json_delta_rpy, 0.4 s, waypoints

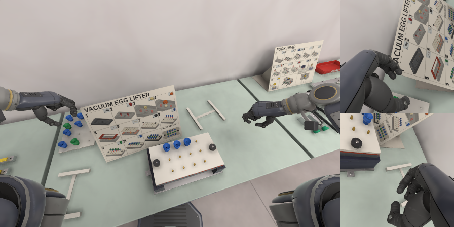R 421 -362 193, 1 0 -100, 42 91 1, 7, tips 17 30 107, 18 63 108, 7 43 74, -10 40 66, -21 39 59. L 387 389 288, 0 0 -100, -81 59 0, 43, tips 15 -18 124, 23 -76 126, 6 -76 126, -10 -41 66, -21 -39 59. Base. Head 0 52. Camera 107 0 673, 61 0 -79, 0 -100 0

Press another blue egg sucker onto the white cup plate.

{"right": {"position": {"x": 0.0, "y": 0.2, "z": 0.2}, "thumb": {"thumb_x": 0.0, "thumb_y": -0.1, "thumb_z": 0.0}, "index": {"index_x": 0.0, "index_y": 0.2, "index_z": -0.3}, "middle": {"middle_x": 0.0, "middle_y": 0.1, "middle_z": -0.5}, "ring": {"ring_x": 0.0, "ring_y": 0.0, "ring_z": -0.2}, "little": {"little_x": 0.0, "little_y": 0.3, "little_z": 0.2}}, "left": {"position": {"x": 6.5, "y": 127.3, "z": -105.2}, "rotation": {"roll": 0.3, "pitch": 0.0, "yaw": -2.4}, "thumb": {"thumb_x": 0.0, "thumb_y": 0.2, "thumb_z": 0.0}, "index": {"index_x": 0.0, "index_y": -0.1, "index_z": 0.0}, "ring": {"ring_x": -0.1, "ring_y": 0.0, "ring_z": 0.0}, "little": {"little_x": 0.4, "little_y": 0.0, "little_z": 0.1}}, "base": {"forward": -0.2, "left": 0.0, "turn_left": 0.0}, "head": {"pan": 0.0, "tilt": -0.1}}
